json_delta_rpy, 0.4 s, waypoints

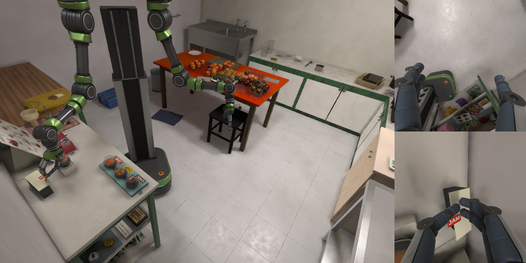R 538 -515 122, 41 -46 -79, 47 -63 62, 0, tips 0 -8 146, 12 7 147, -12 5 147. L 439 591 168, 3 2 -100, 96 -28 2, 126, tips 0 75 145, 12 -74 147, -12 -74 147. Base. Camera 1449 -52 1022, -72 30 -63, 34 94 5

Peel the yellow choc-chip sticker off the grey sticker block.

{"right": {"position": {"x": 5.5, "y": 93.7, "z": 14.7}, "rotation": {"roll": 0.7, "pitch": 0.8, "yaw": -2.0}, "thumb": {"thumb_x": 0.0, "thumb_y": 4.6, "thumb_z": -2.2}, "index": {"index_x": 0.0, "index_y": -2.8, "index_z": -1.6}, "middle": {"middle_x": 0.0, "middle_y": -3.5, "middle_z": -1.6}}, "left": {"position": {"x": -0.1, "y": 0.1, "z": 0.0}}, "base": {"forward": 0.0, "left": 0.1, "turn_left": 0.0}}
